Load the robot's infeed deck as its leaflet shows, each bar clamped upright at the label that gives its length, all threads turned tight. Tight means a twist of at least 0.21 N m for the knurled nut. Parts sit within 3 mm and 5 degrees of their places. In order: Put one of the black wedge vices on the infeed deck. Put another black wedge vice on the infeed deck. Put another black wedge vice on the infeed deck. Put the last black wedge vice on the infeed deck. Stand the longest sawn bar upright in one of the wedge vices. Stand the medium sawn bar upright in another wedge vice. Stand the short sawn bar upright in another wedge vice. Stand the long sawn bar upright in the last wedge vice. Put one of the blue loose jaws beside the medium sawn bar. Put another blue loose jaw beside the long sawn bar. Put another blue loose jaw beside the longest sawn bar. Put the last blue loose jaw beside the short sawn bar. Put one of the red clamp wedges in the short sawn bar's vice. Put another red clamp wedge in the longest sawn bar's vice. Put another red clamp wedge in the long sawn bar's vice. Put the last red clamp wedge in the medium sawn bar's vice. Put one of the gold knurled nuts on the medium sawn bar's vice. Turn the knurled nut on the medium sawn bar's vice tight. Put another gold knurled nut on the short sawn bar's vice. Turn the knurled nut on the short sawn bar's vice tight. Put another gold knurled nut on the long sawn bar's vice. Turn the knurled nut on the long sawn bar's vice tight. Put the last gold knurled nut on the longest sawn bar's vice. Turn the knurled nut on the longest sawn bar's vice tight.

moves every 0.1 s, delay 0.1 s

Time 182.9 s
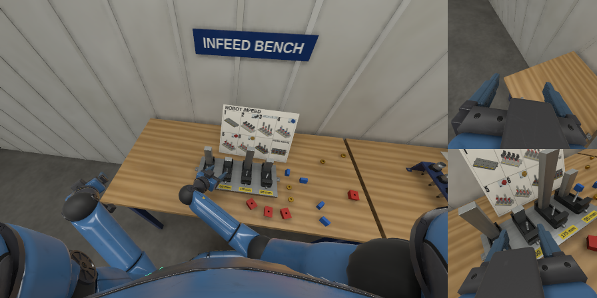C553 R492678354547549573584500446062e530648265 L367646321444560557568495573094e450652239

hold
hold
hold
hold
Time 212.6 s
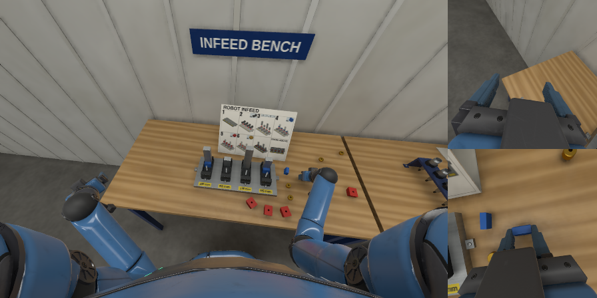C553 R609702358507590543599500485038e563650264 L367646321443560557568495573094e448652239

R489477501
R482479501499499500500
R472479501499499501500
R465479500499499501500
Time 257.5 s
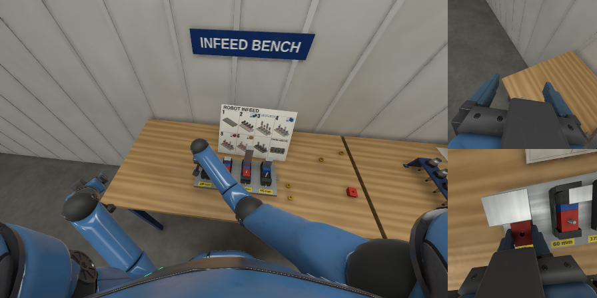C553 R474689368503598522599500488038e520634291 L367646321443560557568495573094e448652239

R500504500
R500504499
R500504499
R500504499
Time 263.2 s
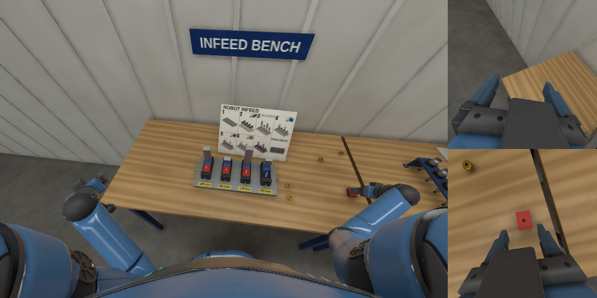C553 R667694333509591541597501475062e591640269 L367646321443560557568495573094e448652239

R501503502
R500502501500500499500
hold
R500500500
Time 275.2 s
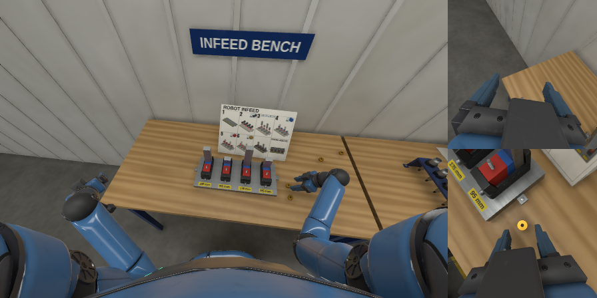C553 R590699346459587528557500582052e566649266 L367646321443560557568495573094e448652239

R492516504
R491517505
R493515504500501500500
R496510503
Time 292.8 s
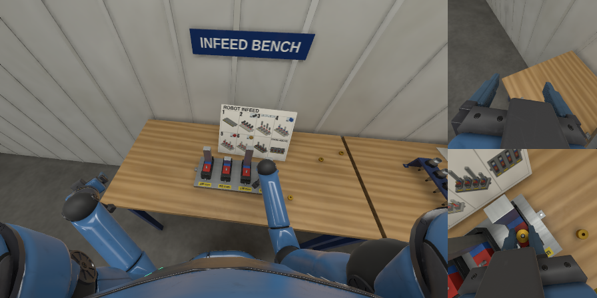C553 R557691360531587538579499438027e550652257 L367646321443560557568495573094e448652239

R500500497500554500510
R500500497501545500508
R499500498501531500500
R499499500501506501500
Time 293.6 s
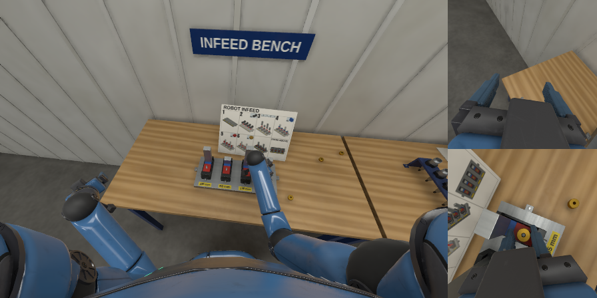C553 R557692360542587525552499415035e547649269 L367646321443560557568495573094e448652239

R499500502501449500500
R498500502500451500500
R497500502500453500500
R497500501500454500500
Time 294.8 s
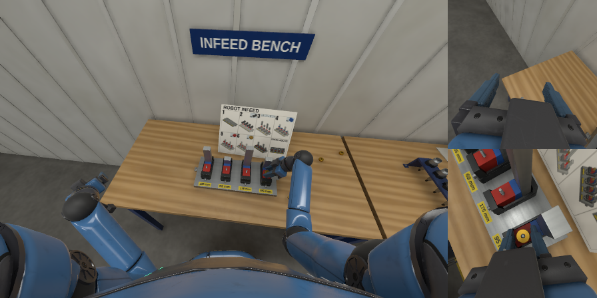C553 R554692359452587515532500595035e559649271 L367646321443560557568495573094e448652239

hold
R499499499500507500500
R500499500500530500500
R501499502501547499500
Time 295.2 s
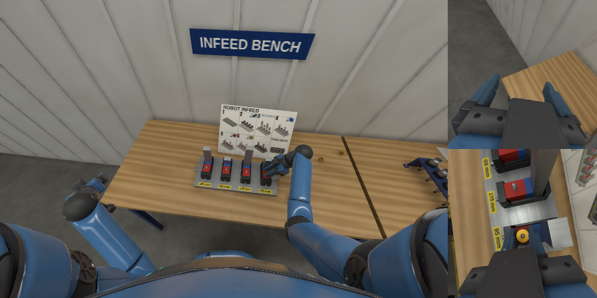C553 R554692359451587509520501598027e561646278 L367646321443560557568495573094e448652239

R501500502500554499500
R501500502500554500500
R502500501500551501500
R502500501500549501500
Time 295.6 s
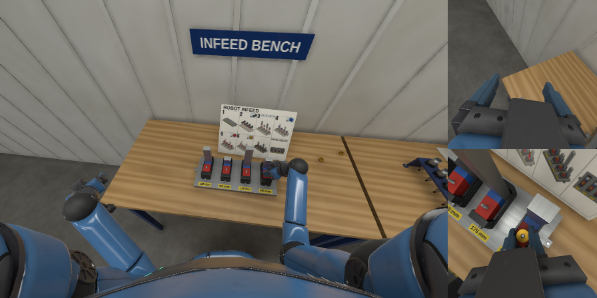C553 R555692360473587542584500555027e555651261 L367646321443560557568495573094e448652239

R502500500500547501500
R502500500500545501500
R502500499500545501500
R502500499500547501500
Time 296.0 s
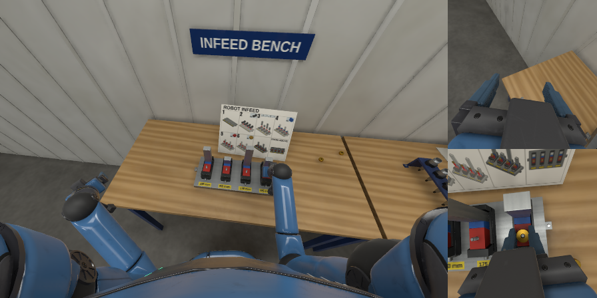C553 R556692360506587549599500488027e552652252 L367646321443560557568495573094e448652239

R501500498500548501500
R501500498500549500500
R501500498500552500500
R500500497500553501510
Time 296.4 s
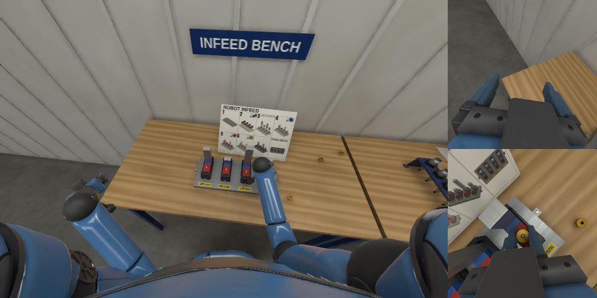C553 R557692360538587532565499424027e549651261 L367646321443560557568495573094e448652239

R500500497500545500508
R499500498500531500500
R499500499501506501500
R499499501500481501500
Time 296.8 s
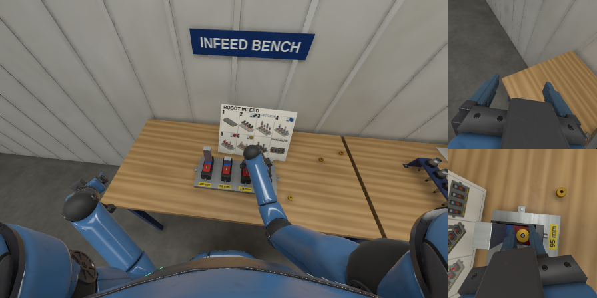C553 R557692359550587507514499401035e545647277 L367646321443560557568495573094e448652239

R499499501500461500500
R499500502501449500500
R499500501500446501500
R499499501500449500500
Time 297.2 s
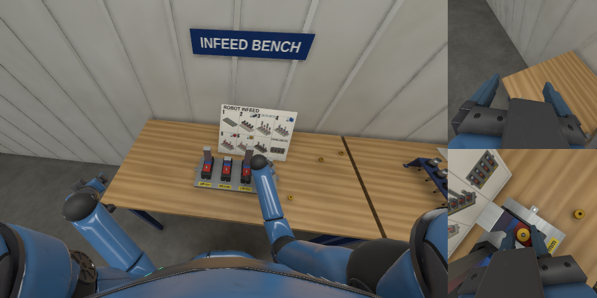C553 R557692360536587534569500428035e548651264 L367646321443560557568495573094e448652239

R498500502501452500500
R497501502501453500500
R498500501500454500500
R498500500500454500500
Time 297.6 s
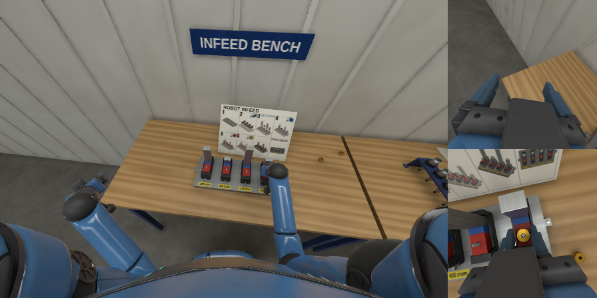C553 R556692360504587549600500492035e552652252 L367646321443560557568495573094e448652239

R498500500500454500500
R498500499500452500500
R498499499500450500500
R497500498500447500500
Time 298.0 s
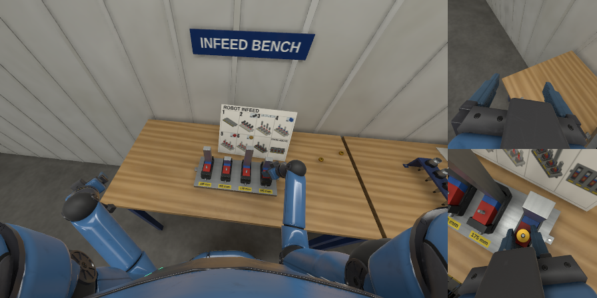C553 R555692360470587540580501559035e554652258 L367646321443560557568495573094e448652239

R498500498500445500500
R499499498500450500465
R500499498500461500500
R499499498500475500500
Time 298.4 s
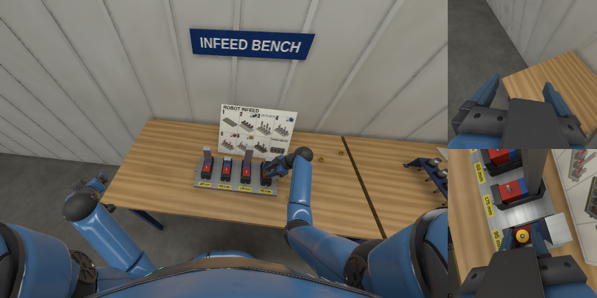C553 R554692359451587508517501599035e560647276 L367646321443560557568495573094e448652239

R500499498500489500500
R500499499
hold
hold
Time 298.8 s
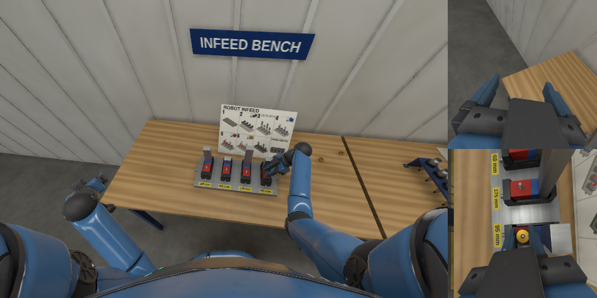C553 R554692359450586500501501600027e562645282 L367646321443560557568495573094e448652239

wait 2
R500499501500512500500
R501500501500526500500
R501500502501541499500
R501500502500551499500
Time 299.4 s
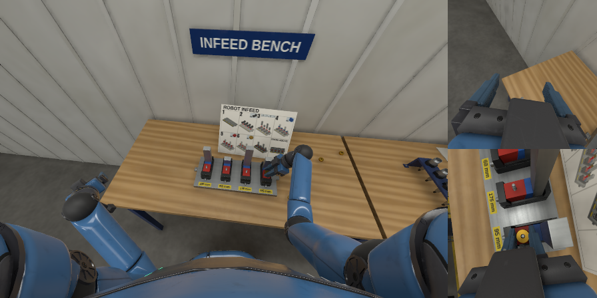C553 R554692359451586510520501598027e561647277 L367646321443560557568495573094e448652239

R502500502500554500500
R502500501500553501500
R502500500499550501500
R502500500499547501500
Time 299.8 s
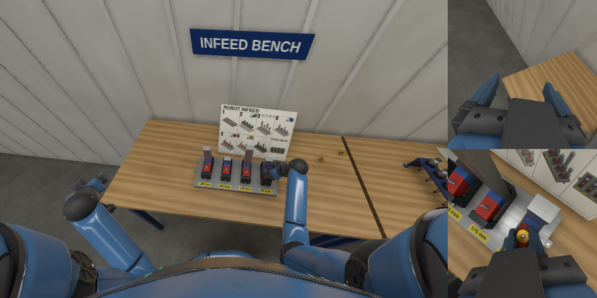C553 R555692360473587542584499555027e554652258 L367646321443560557568495573094e448652239

R502500499500546500500
R502500499500545500500
R501500498500545501500
R501500498500547501500
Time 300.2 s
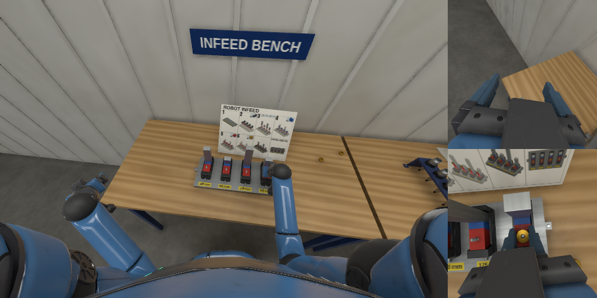C553 R556692361507587549599499487027e552652252 L367646321443560557568495573094e448652239

R501500498500549501500
R501500497500551501500
R500500497500554501500
R500500497500550500510
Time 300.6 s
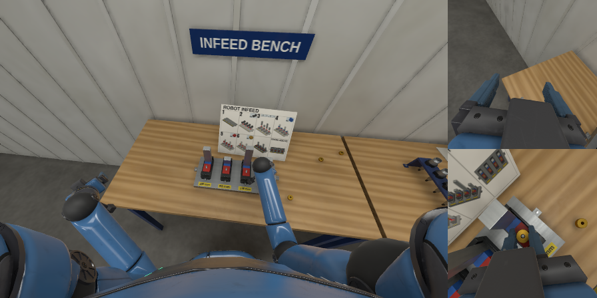C553 R557692360538587532565500424027e549651263 L367646321443560557568495573094e448652239

R499500497500539500508
hold
R498500500500493501500
R499500501500470501500
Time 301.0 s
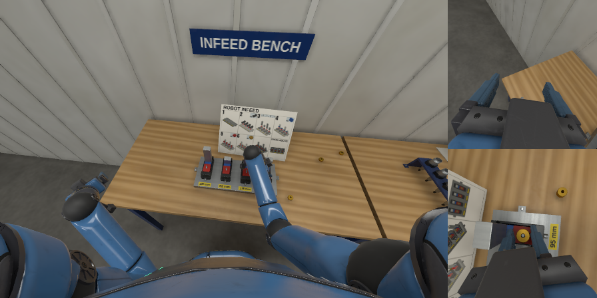C553 R557692359550586507515500401037e545647276 L367646321443560557568495573094e448652239

R499500501500454500500
R499499501500447500500
R499499501500448500500
R499500502500450500500
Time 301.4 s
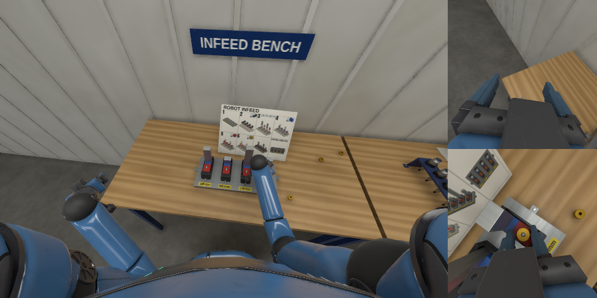C553 R557692360536587534569500428035e549651262 L367646321443560557568495573094e448652239

R498500502500453500500
R497500501501454500500
R497500500501454500500
R498500500500454500500
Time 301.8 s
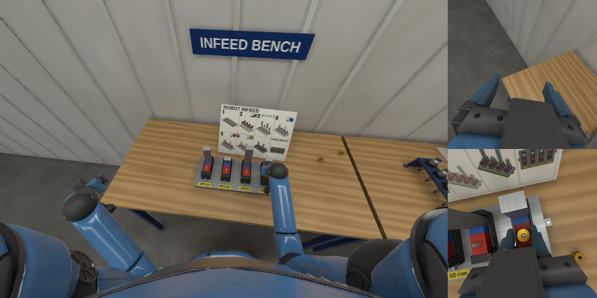C553 R556692360504587549600500492035e552652252 L367646321443560557568495573094e448652239

R498500500500453500500
R498500499500451500500
R498500498500449500500
R498500498500446500500
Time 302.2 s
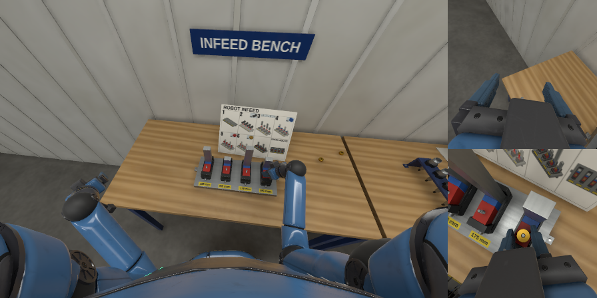C553 R555692360470587540580501560035e555651260 L367646321443560557568495573094e448652239

R498500498500446500465
R499499498500455500500
R500499498500470500500
R500499499500495500500
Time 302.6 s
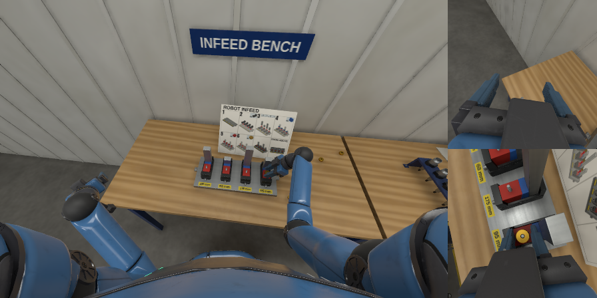C553 R554692359450586508517501599035e561646278 L367646321443560557568495573094e448652239

R500499500500519499500
R500499502501539499500
R501500502500551500500
R501500502500554500500
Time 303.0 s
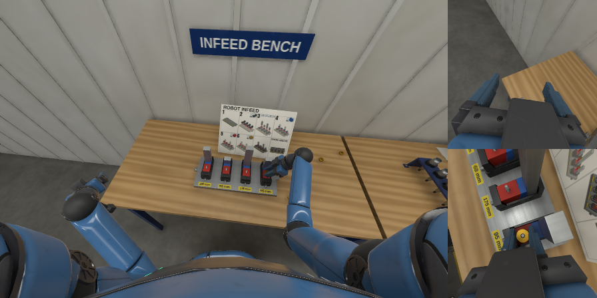C553 R554692359454587518537500593027e559648272 L367646321443560557568495573094e448652239

R501500501500554500500
R501500501500550500500
R502500500500547501500
R502500500500546501500
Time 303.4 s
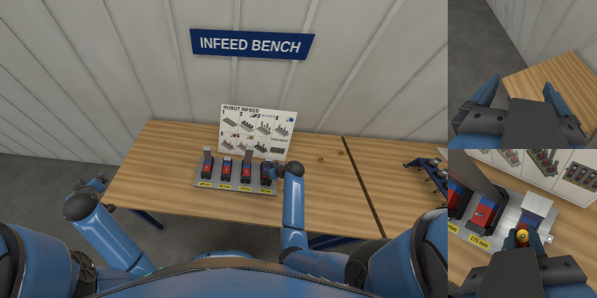C553 R555692360481587546592500539027e553652256 L367646321443560557568495573094e448652239

R502500499500545500500
R501500499500545500500
R501500499500547501500
R501500498500549501500
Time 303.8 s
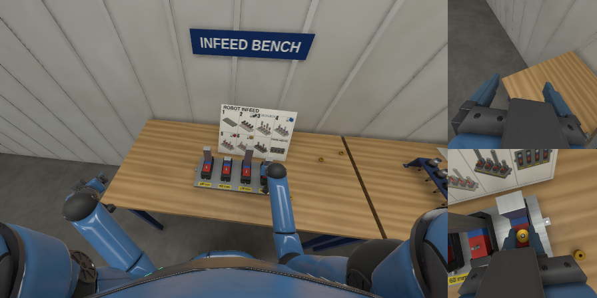C553 R556692360515587547596499470027e551652254 L367646321443560557568495573094e448652239

R501500498500551500500
R501500497500554500500
R500500497500550500510
R499500498500539500508
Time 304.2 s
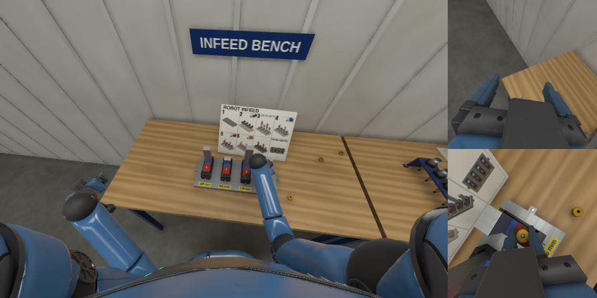C553 R557692360544587523547499412027e547650268 L367646321443560557568495573094e448652239

hold
R499500500500494501500
R499500501500473501500
R499500501501458500500
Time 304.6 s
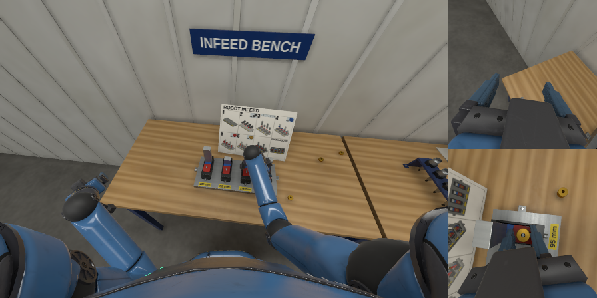C553 R557692359549587510521499402035e545647275 L367646321443560557568495573094e448652239

R499499501501450500500
R499499501500448500500
R499500502500449500500
R498500502500452500500
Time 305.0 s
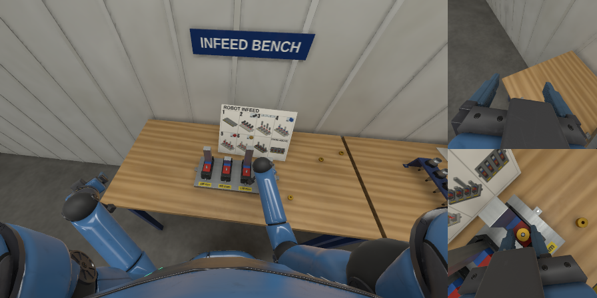C553 R557692360530587539579500439035e550652259 L367646321443560557568495573094e448652239

R498500501501454500500
R497500501501455500500
R497500500500454500500
R498500499500453500500
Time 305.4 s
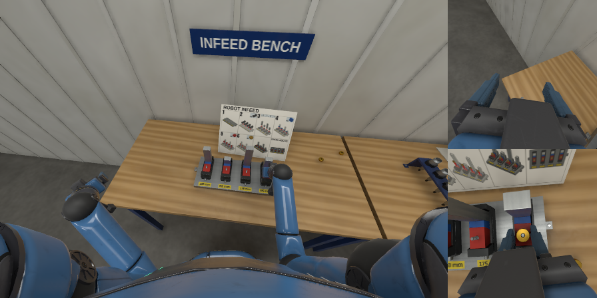C553 R556692360497587550600500505035e552652252 L367646321443560557568495573094e448652239

R498500499500451500500
R498500499500449500500
R498500499500449500465
R499499498500457500500
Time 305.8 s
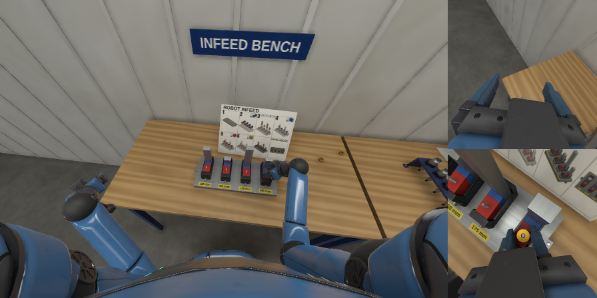C553 R555692360464587535570501571035e556651263 L367646321443560557568495573094e448652239

R499499498500468500500
R499499499500490500500
R500499500500513499500
R501500501500533499500
